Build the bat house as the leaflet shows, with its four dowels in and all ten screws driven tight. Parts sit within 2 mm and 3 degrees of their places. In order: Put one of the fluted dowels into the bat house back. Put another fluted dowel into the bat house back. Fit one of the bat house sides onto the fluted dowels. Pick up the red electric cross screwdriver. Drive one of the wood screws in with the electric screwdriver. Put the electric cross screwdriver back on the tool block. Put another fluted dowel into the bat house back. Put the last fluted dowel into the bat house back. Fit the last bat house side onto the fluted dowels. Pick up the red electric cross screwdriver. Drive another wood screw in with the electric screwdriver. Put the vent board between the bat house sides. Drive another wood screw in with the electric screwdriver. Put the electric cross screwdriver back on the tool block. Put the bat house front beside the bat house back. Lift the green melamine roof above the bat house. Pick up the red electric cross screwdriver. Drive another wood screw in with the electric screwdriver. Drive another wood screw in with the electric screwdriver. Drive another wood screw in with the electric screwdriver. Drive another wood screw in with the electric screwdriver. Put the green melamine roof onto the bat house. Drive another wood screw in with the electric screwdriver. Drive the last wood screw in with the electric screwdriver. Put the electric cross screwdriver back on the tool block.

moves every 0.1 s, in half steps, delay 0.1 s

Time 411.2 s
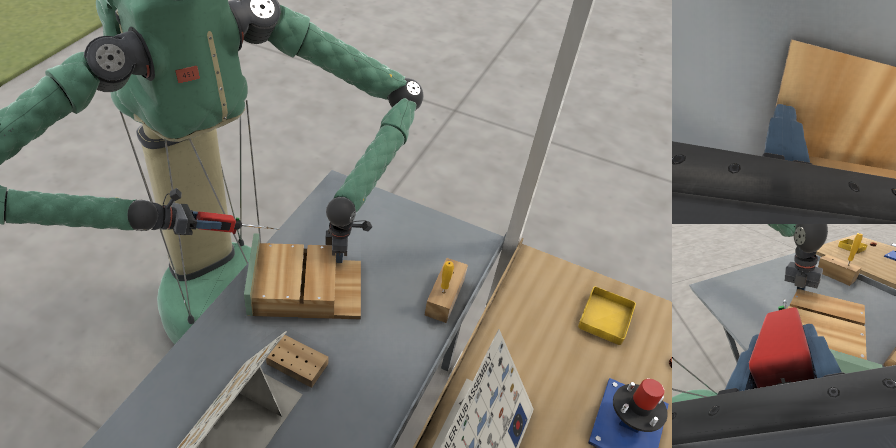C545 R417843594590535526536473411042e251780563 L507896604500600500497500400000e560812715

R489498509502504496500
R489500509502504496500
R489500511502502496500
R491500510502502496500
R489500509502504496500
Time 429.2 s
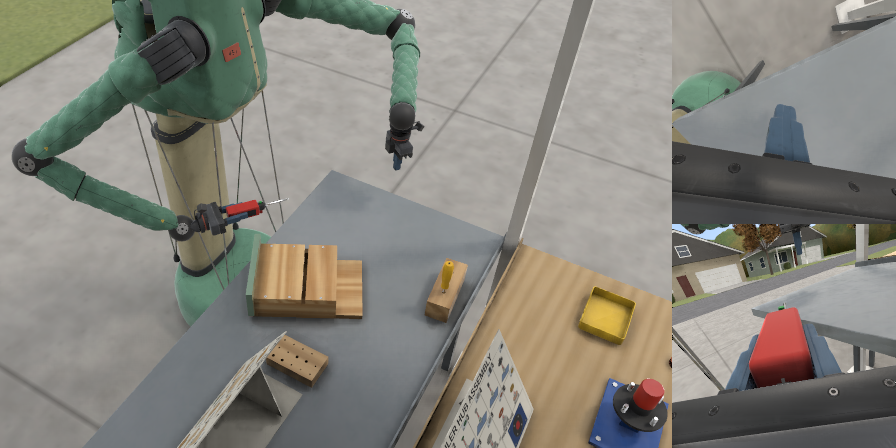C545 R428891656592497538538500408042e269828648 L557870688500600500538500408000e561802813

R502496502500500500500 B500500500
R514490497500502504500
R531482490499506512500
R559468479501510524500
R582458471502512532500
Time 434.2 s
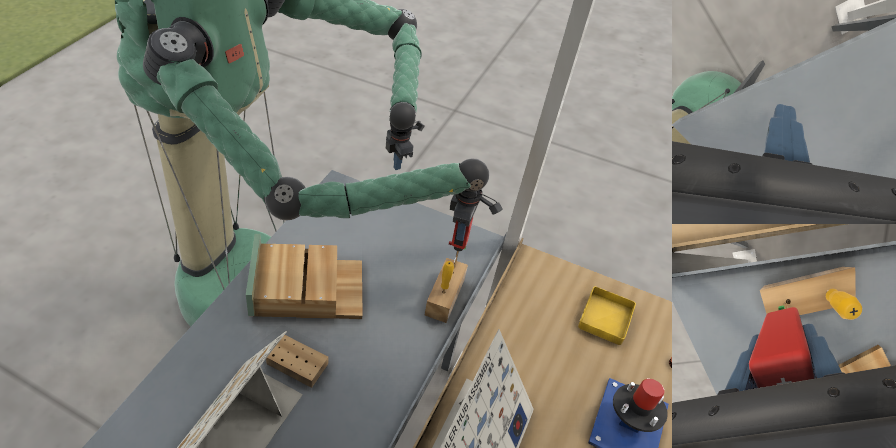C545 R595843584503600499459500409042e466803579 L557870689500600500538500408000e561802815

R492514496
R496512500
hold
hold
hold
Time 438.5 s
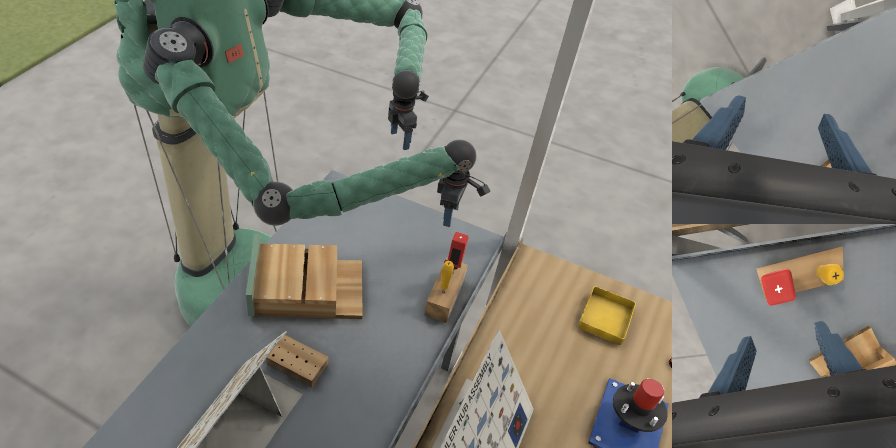C545 R583828589504600498459500409065e460801572 L557839689500600500538500408080e565791815

R459468524e489476481 L496490500
R477480515e504490498 L500496500
L500498500
hold
hold
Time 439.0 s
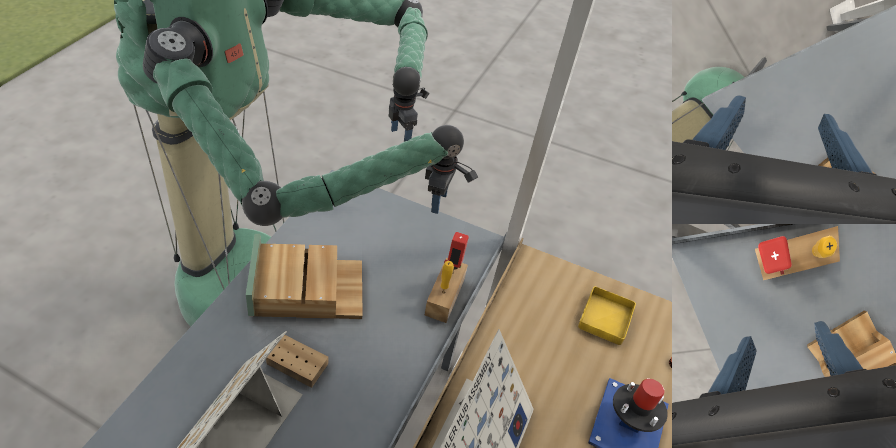C545 R576822593503600498459500409065e454794565 L557838689500600500538500408080e565789815

hold
hold
hold
L494496498
hold
hold
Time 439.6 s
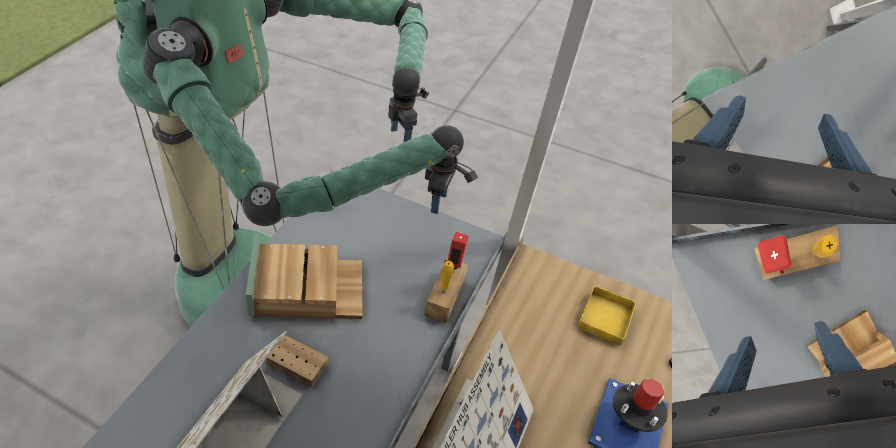C545 R576822593503600499459500409065e454794565 L557838689500600500538500408080e565789814

L496496498
hold
hold
hold
hold
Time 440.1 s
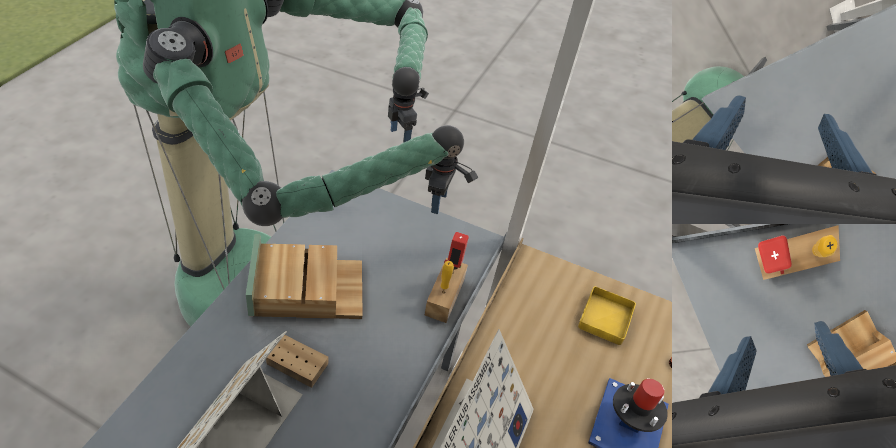C545 R576822593503600499459500409065e454794565 L556837688500600500538500408080e565789814

hold
hold
hold
hold
hold
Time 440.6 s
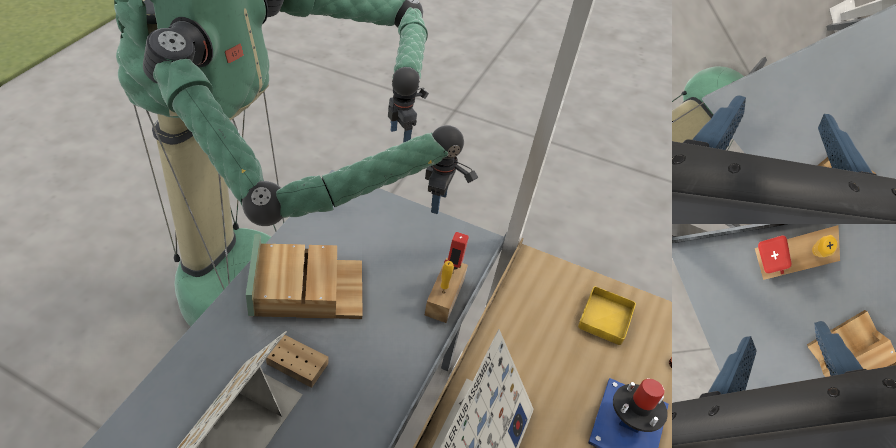C545 R576822593503600499459500409065e454794565 L556837688500600500538500408080e565789814

done
